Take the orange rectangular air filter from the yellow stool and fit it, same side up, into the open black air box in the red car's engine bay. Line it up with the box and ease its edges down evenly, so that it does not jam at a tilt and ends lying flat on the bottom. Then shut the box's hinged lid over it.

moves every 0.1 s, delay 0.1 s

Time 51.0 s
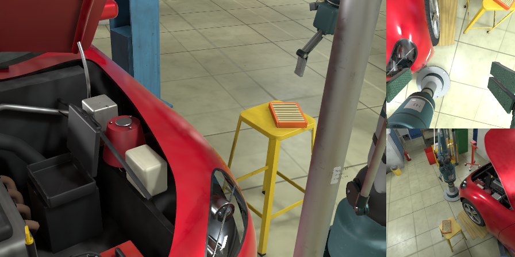C531 R598640569490599511584502555164e601503415

hold
R501503506501496499500
R502508515503491498500
R502514526505485497500
R503518534507479495500
R504521539509476494500
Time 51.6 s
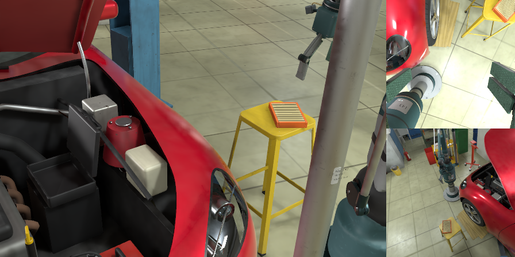C531 R599645578491599514572496569164e601502421

R505522541509475493500
R506523542509475492500
R505524543508475492500
R505524542508475491500
R505525544508475491500
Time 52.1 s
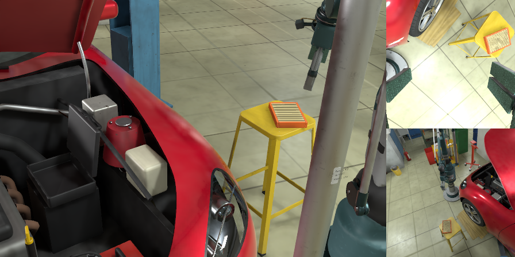C531 R602658601495597525530478593164e602503445

R505525543507475490500
R506526544506475490500
R505528544506475490500
R505529545505476489500
R505530545504476489500
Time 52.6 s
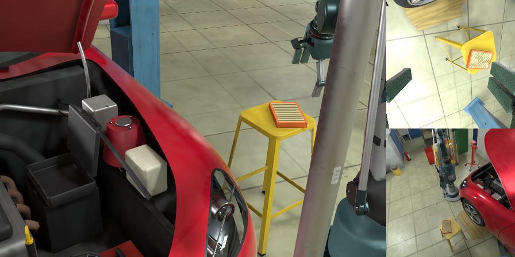C531 R606674625498594533478467592164e603508472

R505532546504475489500
R506534547503475489500
R505536548501475489500
R506538549500476490500
R505540548499476490500
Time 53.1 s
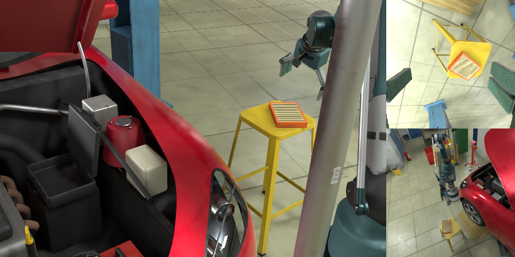C531 R609693651500593536432474568164e604520502

R506541547498476491500
R505542546497477491500
R506542544496478492500
R505542542495479493500
R505543540494481495500
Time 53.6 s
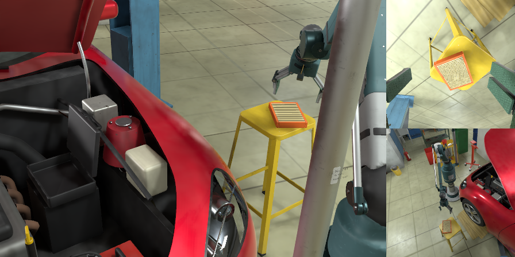C531 R612716676501596529405491531164e606542532

R503542536493483496500
R504541532492485497500
R504539528492486498500
R503534522493489498500
R502524515495493499500
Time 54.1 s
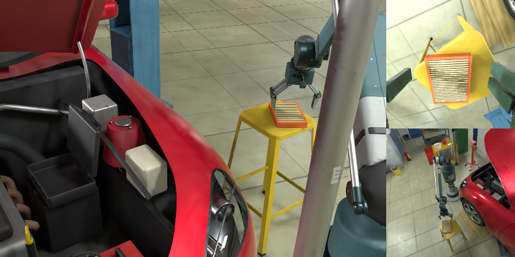C531 R615739694499599513400499501164e608570556

R501514508497496500500
R501506503
hold
hold
hold
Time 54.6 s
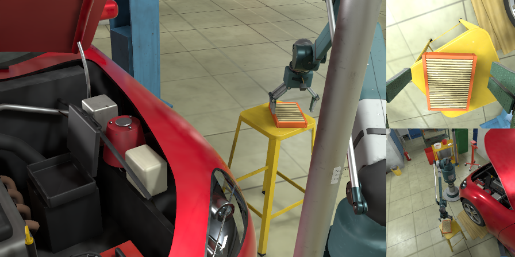C531 R615744697499600508400500496164e609580562

R501511502501501499500
R502522503
R502524503
R501518501
R500510500
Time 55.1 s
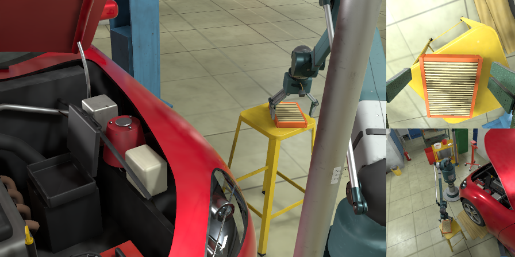C531 R616752698500600509400500497164e609585564

R500503500
hold
R500500500500500500460
R500500500500500500460
R500500500500500500460
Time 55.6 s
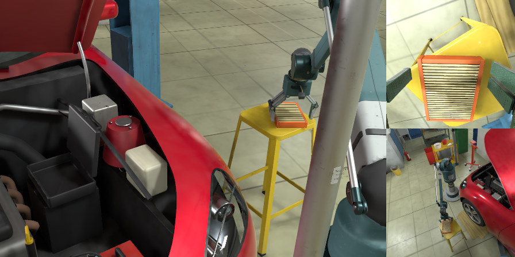C531 R616754698500600509400500497164e609587565

hold
R500500500500500500460
R500500500500500500460
hold
hold
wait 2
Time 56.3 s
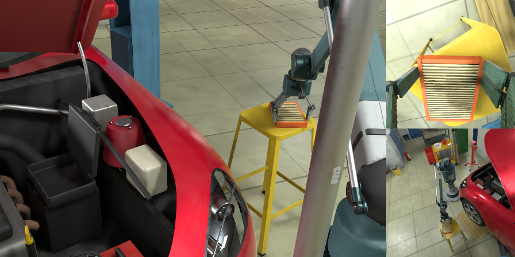C531 R616754698500600509400500497140e609587565

R500487500
R498472499
R491461494501499500500
R484459490503499500500
R477460485504499501500
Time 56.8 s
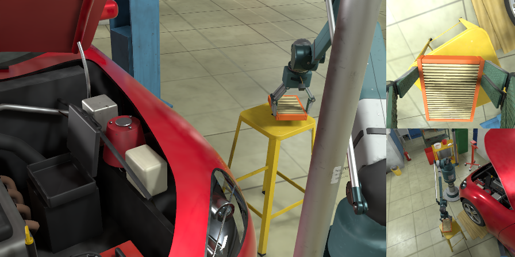C531 R613741697500600510400500496140e608579561

R473468484504498501500
R477477487503498501500
R485484491502499501500
R493492495
hold
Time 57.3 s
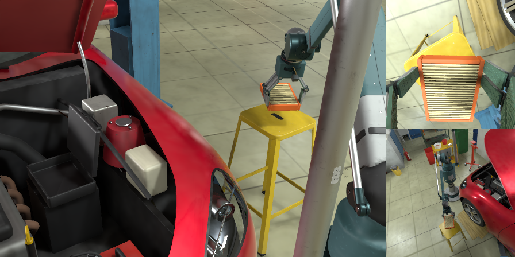C531 R602727690499599516400500493140e603563551

R500500500
hold
R498498499501500500500
R491490495502499500500
R481480489504498501500
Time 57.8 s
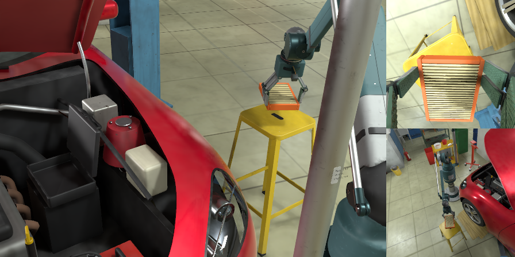C531 R601727689498599516400499493140e602562550

R470469482505498501500
R462460477506497501500
R459456474506497501500
R458456474506497502500
R456458473506496503500
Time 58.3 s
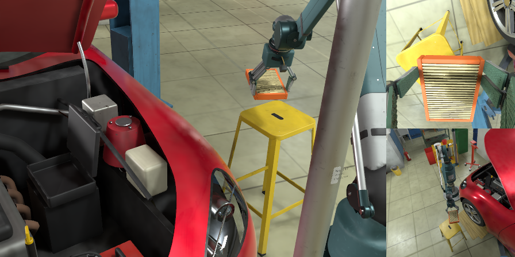C531 R582707678496597526401499489140e595544535

R456459473505496503500
R454462472505496502500
R452465471504496502500
R451468469504496502500
R450470468503496502500
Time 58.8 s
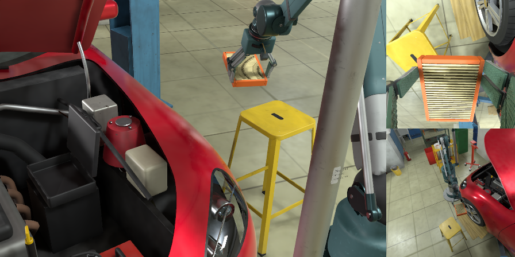C531 R556686663492594534402498482140e587527513

R449474468503496502500
R448478467502496503500
R446481466502496503500
R445484465501495502500
R445488464500495502500
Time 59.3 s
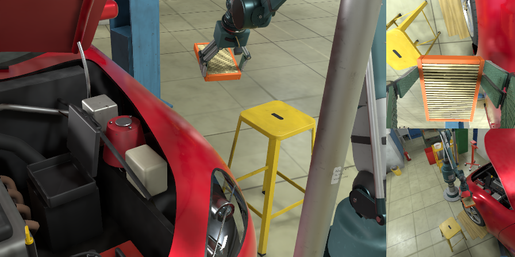C531 R527673645488592538403498475140e581518494

R445491464499495503500
R445494464499495503500
R444496464499495502500
R444498464498495502500
R444500464497495503500
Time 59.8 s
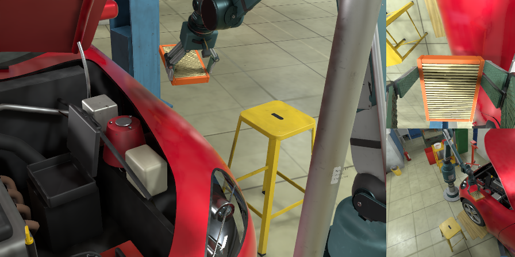C531 R496669626484592537406496467140e574514483

R445501464497495503500
R444500463498495503500
R444500463498495503500
R444500464498495502500
R444500464498495502500
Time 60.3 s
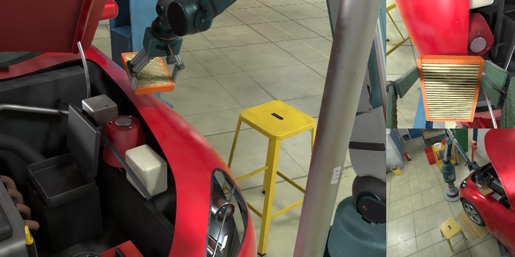C531 R465669606479592532409493460140e565514478

R444500463498495503500
R444500463498495503500
R444500464498495503500
R444501464498495503500
R444501463498495503500
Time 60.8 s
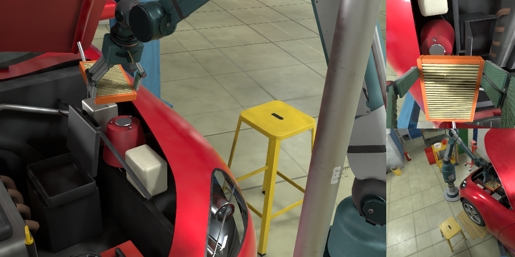C531 R434669586475593528412490453140e555517475

R444501463498495503500
R444503464498495503500
R446513467497495501500
R449524470497495498500
R458539478496496495500
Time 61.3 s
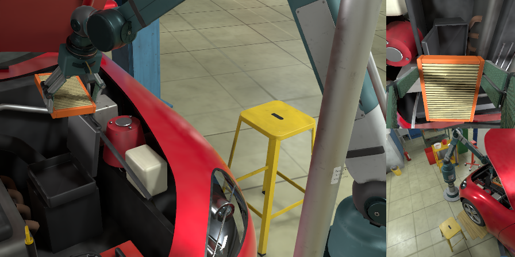C531 R404673567472593522417488446140e541522473

R468551486495498492500
R480558495495499491500
R489561500495499489500
R494562504496499488500
R496561504496500488500
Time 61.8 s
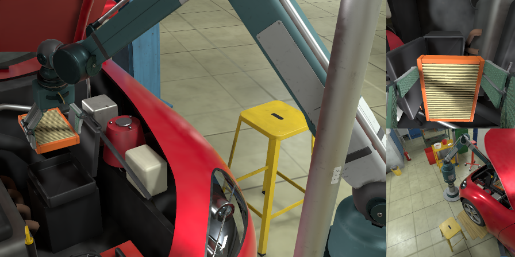C531 R391703562488598513417498444140e516541483

R497555504496500489500
R497548504497500490500
R498536503498500492500
R498523502499500495500
R499510501
